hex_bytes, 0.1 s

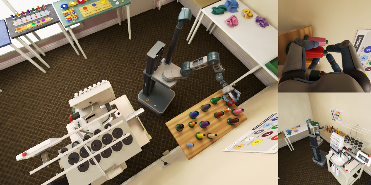R 943 1228 423, 45 11 -88, -59 -70 -39, 39, tips 0 -38 157, 20 0 151, 0 20 152, -38 0 157. Base. Camera 1338, 1 93 38, 100 -1 0

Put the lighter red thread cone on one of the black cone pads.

8288267FA800800800D94800800800800800800800800800800800800800800800
